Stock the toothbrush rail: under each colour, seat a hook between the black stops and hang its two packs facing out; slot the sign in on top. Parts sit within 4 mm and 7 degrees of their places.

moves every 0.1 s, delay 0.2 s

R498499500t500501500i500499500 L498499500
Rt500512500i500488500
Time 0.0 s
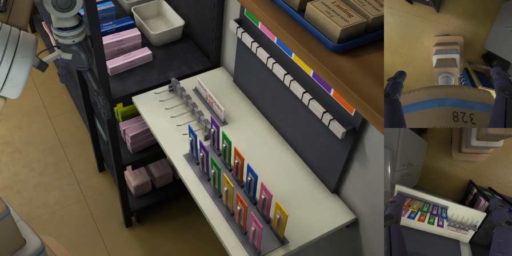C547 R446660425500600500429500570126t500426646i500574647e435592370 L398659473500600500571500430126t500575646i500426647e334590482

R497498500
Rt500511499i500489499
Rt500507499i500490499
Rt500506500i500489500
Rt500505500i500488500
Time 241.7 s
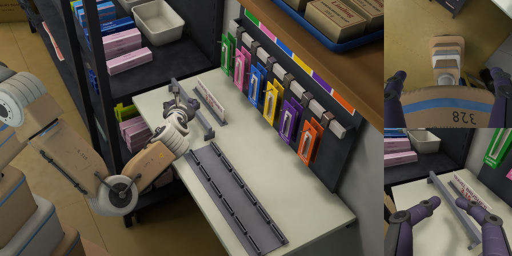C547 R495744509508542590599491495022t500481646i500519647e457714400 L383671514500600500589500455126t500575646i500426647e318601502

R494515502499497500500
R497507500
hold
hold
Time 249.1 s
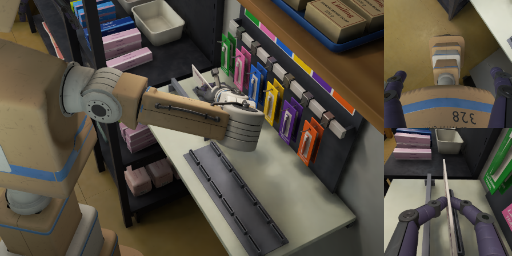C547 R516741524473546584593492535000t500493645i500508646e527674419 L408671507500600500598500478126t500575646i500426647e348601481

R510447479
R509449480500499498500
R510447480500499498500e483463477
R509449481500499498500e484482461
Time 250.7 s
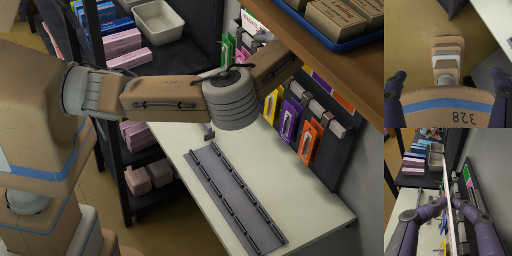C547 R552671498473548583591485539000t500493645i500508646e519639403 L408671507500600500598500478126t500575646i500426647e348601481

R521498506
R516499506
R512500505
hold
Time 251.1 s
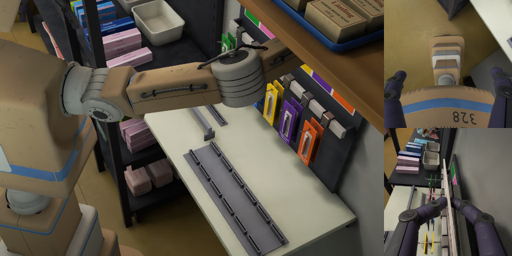C547 R564669500472549583591485539000t500493645i500508646e523639417 L408671508500600500598500478126t500575646i500426647e348601481

R500499500
hold
hold
hold
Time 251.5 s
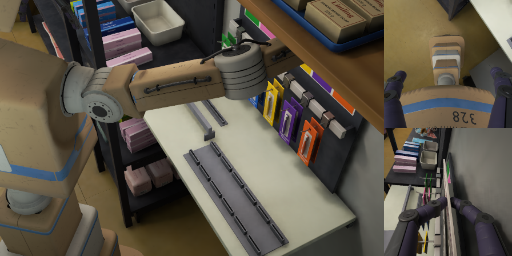C547 R568670502473549583591485539000t500493645i500508646e524640421 L408671508500600500598500478126t500575646i500426647e348601481

hold
hold
R496499498
hold
hold
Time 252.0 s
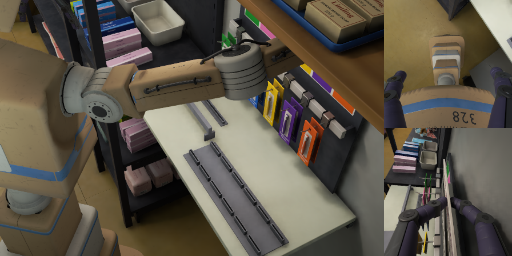C547 R568670502473549583591485538000t500493645i500508646e524641421 L408671508500600500598500478126t500575646i500426647e348601481

hold
hold
R498499499499501501500
R498499499499501502500
R498499499499501502500e502502509
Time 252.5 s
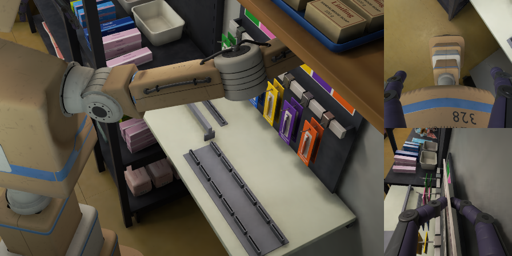C547 R568670502473549583591485538000t500493645i500508646e524641421 L408671508500600500598500478126t500575646i500426647e348601481

R498500499499501502500e502502510
R498500500499501502500
R498500500499501502500
R498500499499501502500
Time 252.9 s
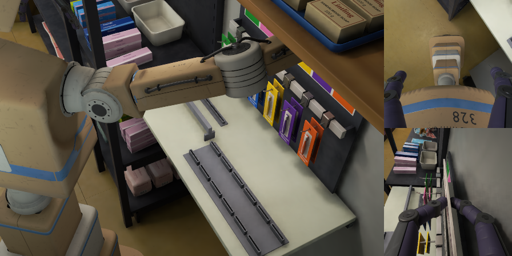C547 R568671502473549583592489537000t500493645i500508646e524641423 L408671508500600500598500478126t500575646i500426647e348601481

hold
R497499499499501501500
R497500499
R497500499
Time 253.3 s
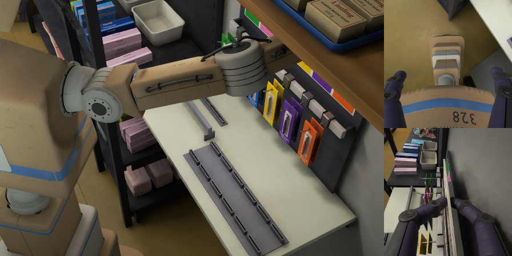C547 R569671503473550582593491536000t500493645i500508646e524641424 L408671507500600500598500478126t500575646i500426647e348601481

R496501498
R496501498
R496500499500500501500
R497500500
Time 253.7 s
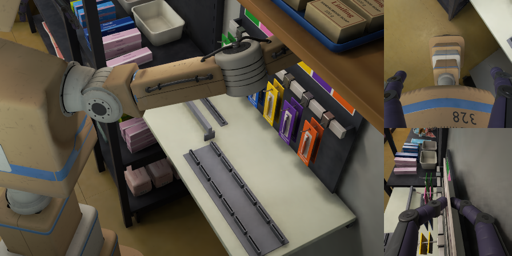C547 R568672503473550582593492536000t500493645i500508646e524641424 L408671508500600500598500478126t500575646i500426647e348601481

R497499500499500501500
R497499500
R497499500500500501500e501503510
R498500500e503505510
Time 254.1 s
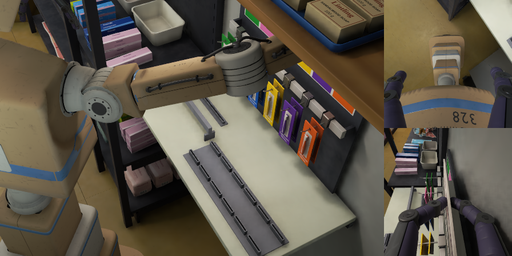C547 R568673503472550582593494536000t500493645i500508646e525641425 L408671508500600500598500478126t500575646i500426647e348601481

R498501499500500501500
R498501498501500501500
R498502498501500502500
R498502498502500502500
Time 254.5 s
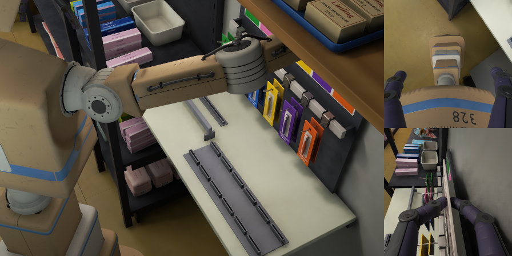C547 R569674504471550582593495536000t500493645i500508646e525642427 L408671508500600500598500478126t500575646i500426647e348601481

R498502497
R498501497501500501500
R497501498501500501500
R497501498501500501500
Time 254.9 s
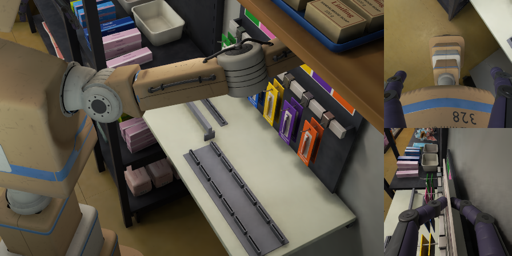C547 R569675503470547583593497536000t500493645i500508646e526644427 L408671507500600500598500478126t500575646i500426647e348601481

R497500498
R497499498501500500500
hold
hold
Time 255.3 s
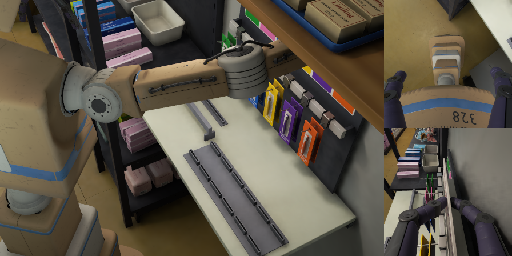C547 R569676503469546583593497536000t500493645i500508646e526645427 L408671508500600500598500478126t500575646i500426647e348601481

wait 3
R496498498
hold
hold
R497498498
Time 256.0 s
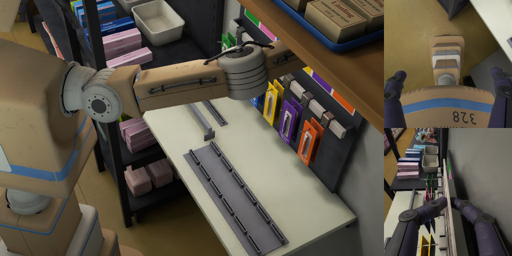C547 R569676503469546583593497536000t500493645i500508646e526645427 L408671508500600500598500478126t500575646i500426647e348601481

hold
Rt500506498i500490496
Rt500501500i500499500
Rt500498500i500502500
Rt500496500i500504500
Rt500496499i500504499
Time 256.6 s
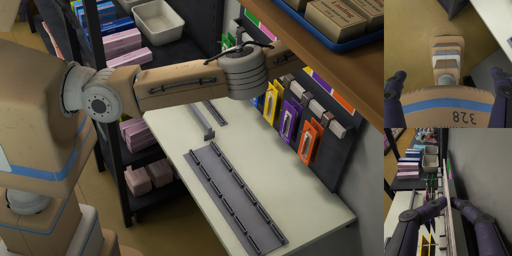C547 R569676503469546583593497536000t500492646i500508647e526645427 L408671508500600500598500478126t500575646i500426647e348601481

hold
Rt500498500i500502500
hold
Ri500502501
